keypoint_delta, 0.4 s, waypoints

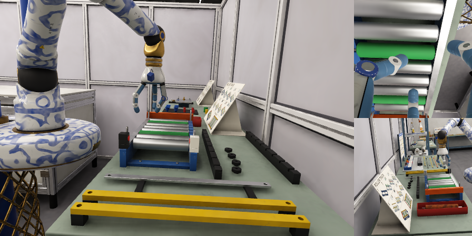R -83 117 773, 0 100 1, -87 -1 50, 75, tips 0 -17 147, 51 30 147, -52 30 147. Base. Camera 286, 1 19 98, 100 -4 0

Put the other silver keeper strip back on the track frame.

R553501389468499468534500525t500500499i500500500m500500500
